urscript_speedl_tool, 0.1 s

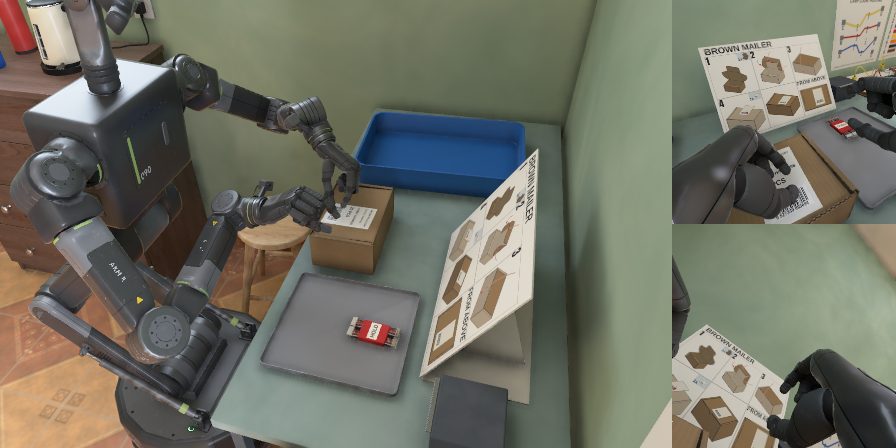R -47 660 813, 85 42 -32, 39 -91 -15, 17, tips 15 25 124, 15 69 125, 6 43 74, -10 40 66, -21 40 59. L -32 711 946, -12 83 -54, -90 13 41, 5, tips 15 -32 125, 16 -61 126, 6 -44 75, -10 -40 66, -22 -39 60. Base. Camera 1617, -3 63 77, 100 5 0

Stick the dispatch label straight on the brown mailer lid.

speedl(in_tool([-0.005, 0.000, 0.003, 0.00, 0.00, 0.00]), a=5) # right
rq_move(209) # right
set_thumb([0.000, 0.000, 0.000]) # right
set_index([0.000, 0.000, 0.000]) # right
set_middle([0.000, 0.000, 0.000]) # right
set_ring([0.000, 0.000, 0.000]) # right
set_little([0.000, 0.000, 0.000]) # right
speedl(in_tool([-0.115, -0.045, -0.199, 0.00, 0.00, 0.00]), a=5) # left
rq_move(225) # left
set_thumb([-0.001, 0.041, 0.000]) # left
set_index([-0.004, -0.040, 0.000]) # left
set_middle([0.000, 0.000, 0.000]) # left
set_ring([0.000, 0.000, 0.000]) # left
set_little([0.000, 0.000, 0.000]) # left
set_base([0.000, 0.000, 0.00])
